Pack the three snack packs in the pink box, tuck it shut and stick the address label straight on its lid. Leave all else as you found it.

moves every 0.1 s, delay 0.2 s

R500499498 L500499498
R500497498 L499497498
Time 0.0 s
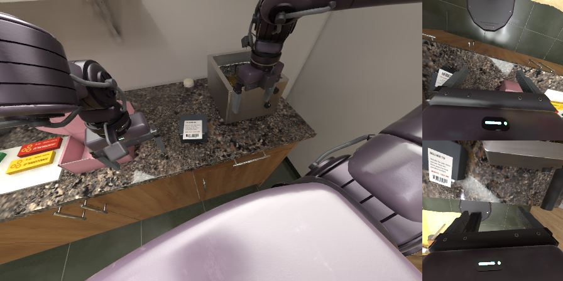C555 R531575338500600500589500545110e589495290 L451584294500600500411500454110e426478225

R499491498e498491502 L499492499e500492502
R499483499e498483502 L500484499e500484503
R500477499e498479501 L500478498e500480501
R500475498e498478500 L499475498e501480499
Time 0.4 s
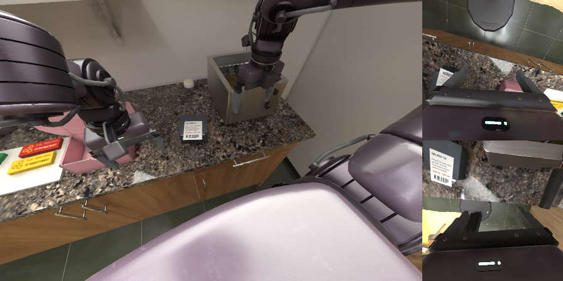C555 R531575338500600500589500545110e588495289 L450583294500600500411500454110e426478225

R499475498e498478500 L499475498e501480500
R499479498e498479501 L500479499e500480502
R500480499e498479502 L500480499e500480503
R500479499e498479502 L500480499e500480502
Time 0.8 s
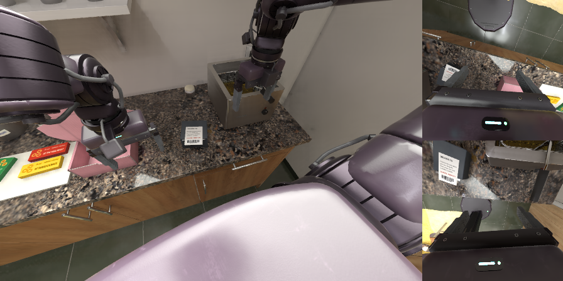C554 R531573338500600500589500545110e588495289 L450582294500600500411500454110e426479224

R500480498e499480502 L500480499e500480502
R499479498e498480501 L499480498e500480502
R499481498e498480502 L499481498e500481503
R499487498e499483504 L499487498e500482506
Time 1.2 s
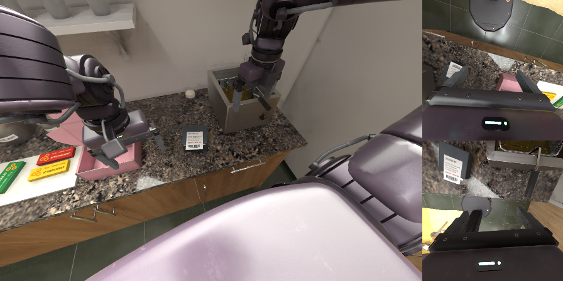C555 R531574338500600500589500545110e588495289 L451582294500600500411500454110e426479224

hold
R500499499
hold
hold
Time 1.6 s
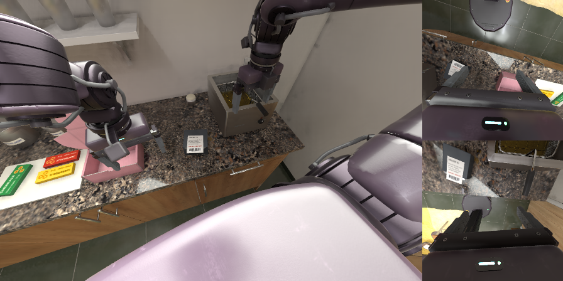C554 R531576338500600500589500545110e588495290 L450584294500600500411500454110e426478225

hold
L492494499501494500466e491502500
L481490501501487500500e481505498
L466485504502477500500e471510495
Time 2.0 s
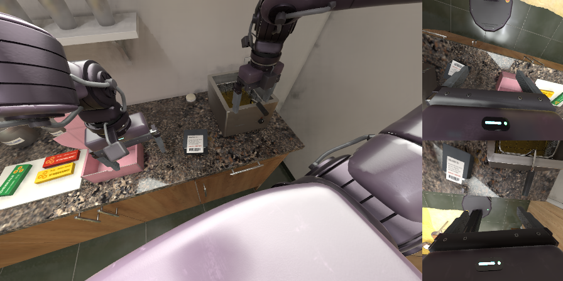C555 R531575338500600500589500545110e588495289 L450584294500600500412500453110e426478225

L454483506502469500500e464515494
L447487507502466499500e460520498
L444493507503464499500e457526501
L443497508503464499500e458530503
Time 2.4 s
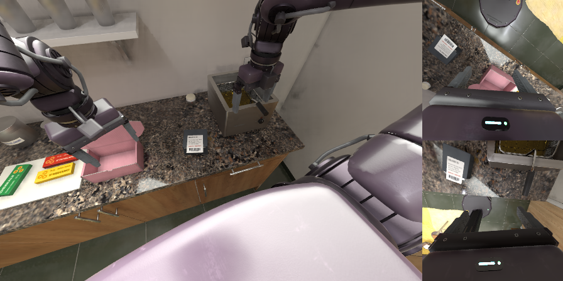C555 R530575338500600500589500545110e588495290 L434577297500600503436502424088e413483222

L443499508502464498500e469526501
L443500507502463498500
L443500507503463499500
L443499508503464499500
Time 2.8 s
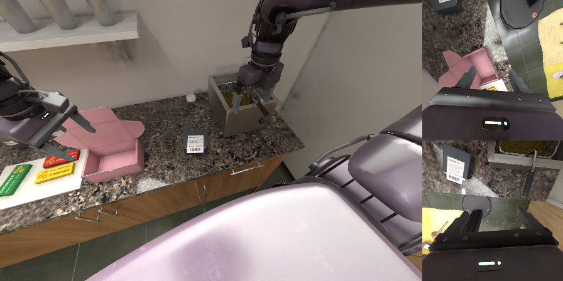C555 R531575338500600500589500545110e589495289 L409576301501600507486507401076e396495221

L443500508503464499500
L445504508503464499500
L449509508503464498500
L456517507503464497500
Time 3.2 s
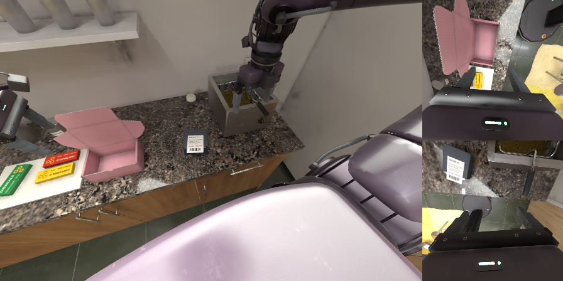C554 R531575338500600500589500545110e589495289 L384577305499599511541510409076e391500221

L463526506504464497500
L469535504504465497500e483529507
L475542503504465496500e482534506
L480549503504464495500e482539504
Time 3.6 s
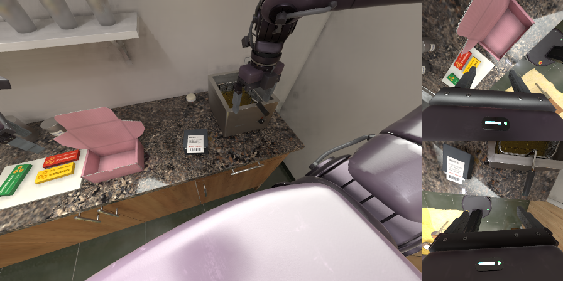C555 R531575338500600500589500545110e589495289 L367584307498599514579510440076e386508224

L483552504505465496500e485538504
L484552503505466496500e488537504
L485548502504468496500e491535505
L489535502503476497500e496523506
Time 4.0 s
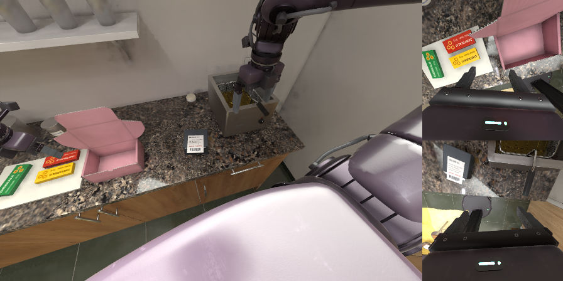C555 R531575338500600500589500545110e590495289 L356609309496598518600505497076e378524225

L494521502503486498500
L499509501502494499500
hold
hold
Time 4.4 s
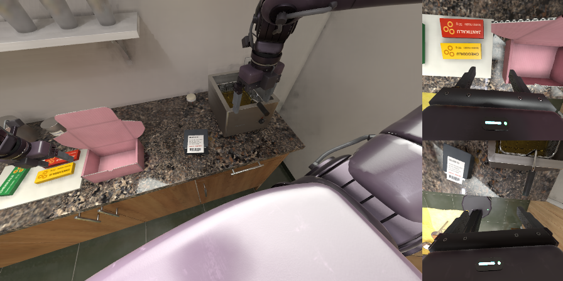C555 R531575338500600500589500545110e590495289 L351623310494598520596500528076e376534227

hold
hold
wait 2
L502498498
hold
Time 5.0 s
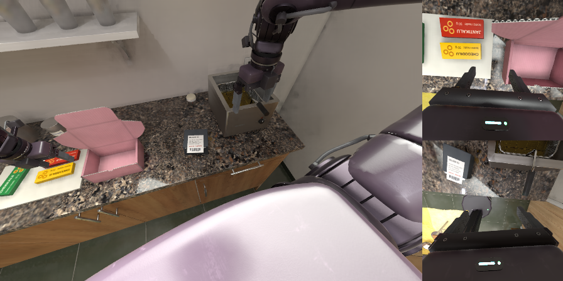C555 R531575338500600500589500545110e589495289 L351623310494598520596500528076e376535226

hold
hold
hold
B500502499
B500508498
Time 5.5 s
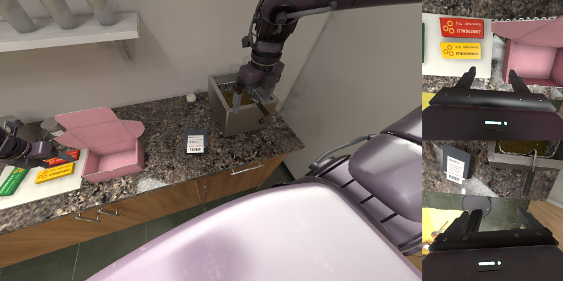C555 R531575338500600500589500545110e589495289 L351622310494598520596500528076e376535226

B501516496
B501524494
B502532491
B502539489
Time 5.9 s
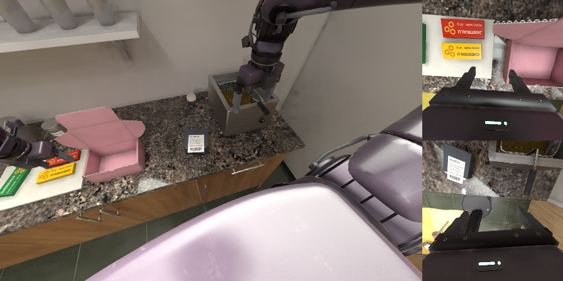C555 R531575338500600500589501545110e588495289 L351622310494598520596500528076e374535226

B502545488
B503550487
B503555485
B503558484
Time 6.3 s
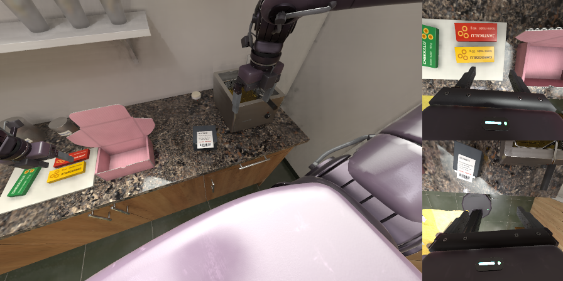C555 R531575338500600500589500546110e589495289 L351623310494598520596500528076e375535226

B503559484
B504560484
B504560484
B503559484
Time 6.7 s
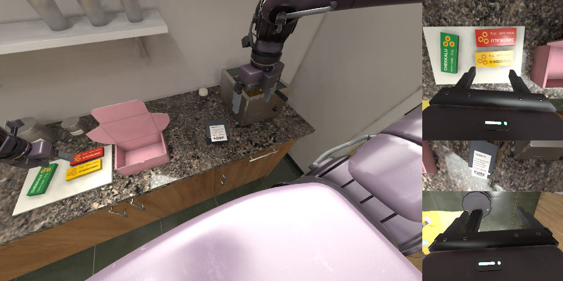C555 R531575338500600500589500545110e589495289 L351622310494598520596500528076e375535226

B503556485
B503552486
B502548487
B502542488
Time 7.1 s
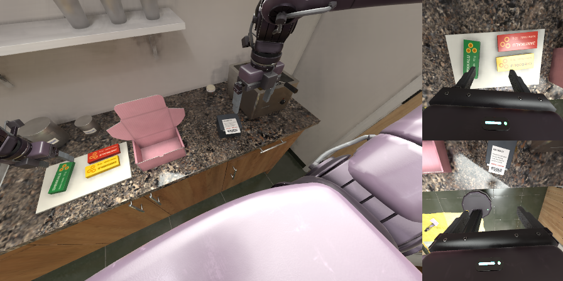C554 R531575338500600500589500545110e590495290 L352623310495598520596499528076e376535227

B502535490
B501528493
B501521495
B501513496
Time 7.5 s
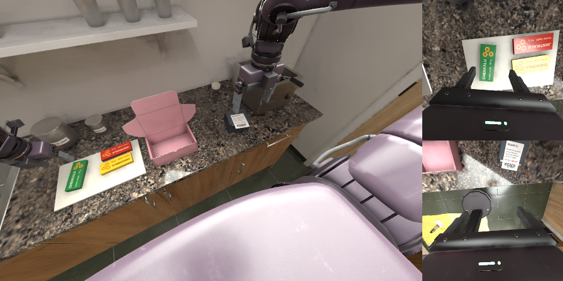C554 R531575338500600500589500545110e589495289 L352623310495598521596499528076e375535227

hold
hold
L503499500 B500500500
L502504499
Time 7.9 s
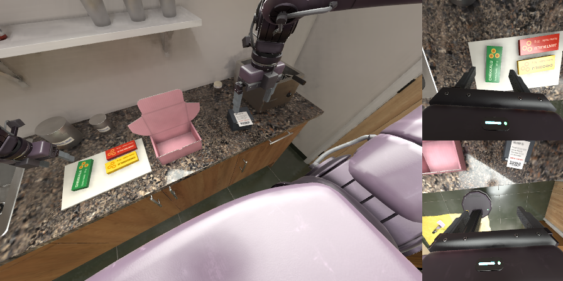C554 R531575338500600500589500545110e591495290 L352623311495598520596499528076e377535227

L499511498
L498522497
L500532498
L502538499500499500500
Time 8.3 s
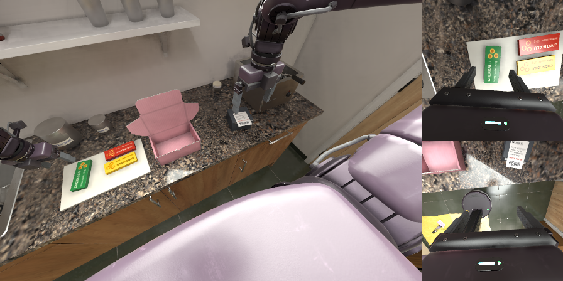C555 R531575338500600500589500545110e589495289 L351625310494598520596500528076e375536227

L503538499500499501500
L502535499
L501529499
L501520499
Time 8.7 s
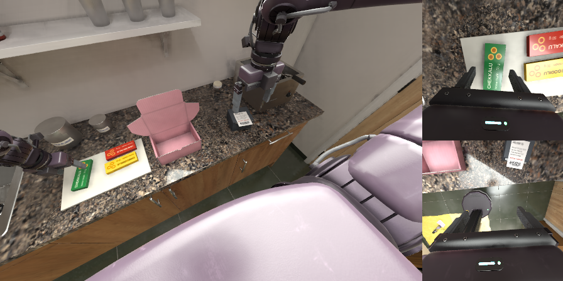C555 R531575338500600500589500545110e590495289 L352639310494598520596500529076e376543230

L501511499
L501504499
hold
L501499499
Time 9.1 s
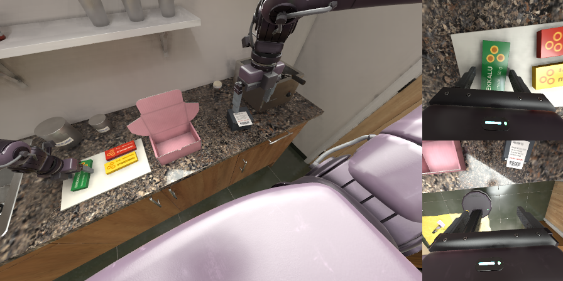C555 R531575338500600500589500545110e590495289 L352651310494598520596500529076e376548232

L501499499500500500475
hold
hold
hold
hold
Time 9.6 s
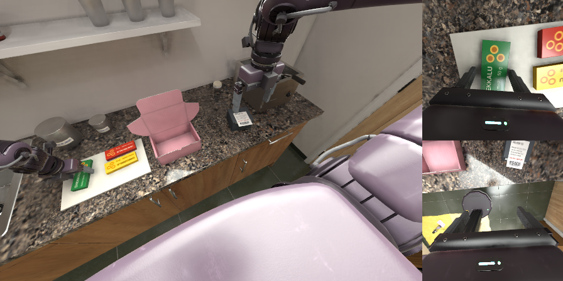C555 R531575338500600500589500545110e589495289 L352651310494598520596500529069e376548232

hold
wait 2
L501492499
L501483499
L505472500500502500500
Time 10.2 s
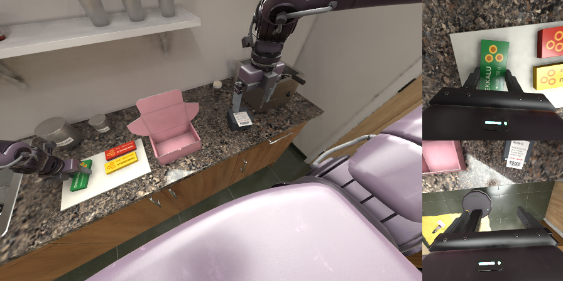C555 R531575338500600500589500545110e589495289 L352651310494598520596500529055e376548232

L512465501500506500500
L527467503499514500500e502479500
L542473506499522500500e503482503
L550476508499527500500e504485506
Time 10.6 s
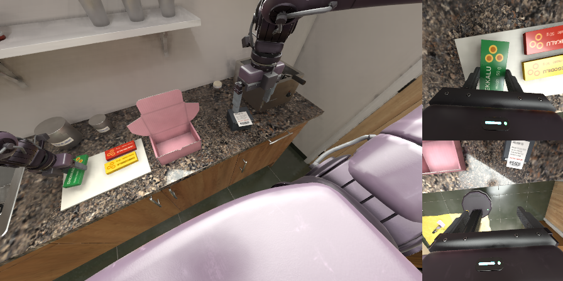C555 R531575338500600500589500545110e590495289 L356639311495598521597500522055e375543229

L552477508498529500500
L553477508499529500500
L554478507499529499500
L554479508499528499500
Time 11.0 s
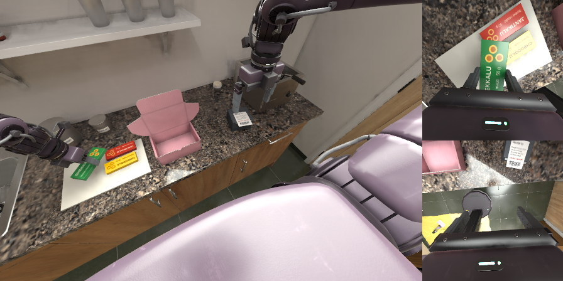C555 R531575338500600500589500545110e589495289 L377629314503598519598501481055e377535230

L553481509499527500500
L551486511499525500500
L551490515500522499500e519490530
L550496518500518499500
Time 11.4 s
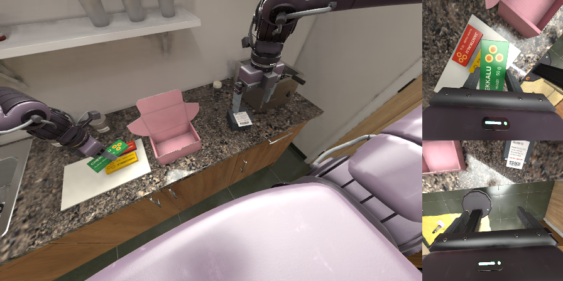C555 R531575338500600500589500545110e589495289 L398621318510598515584500446055e380529237

L549501521500515500500
L548506524500512500500
L548509526501509499500
L547511526501508499500
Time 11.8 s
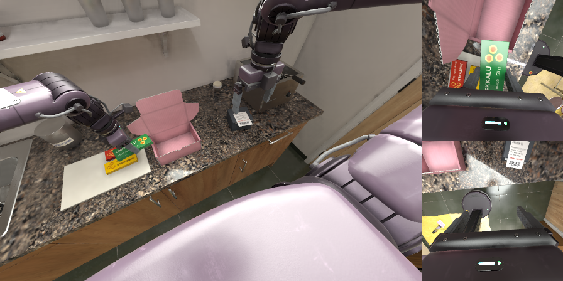C555 R531575338500600500589500545110e589495289 L423620328514598511563499422055e389526250

L546512527502508499500
L544511526502508499500
L541510523501507499500
L530507516501505499500
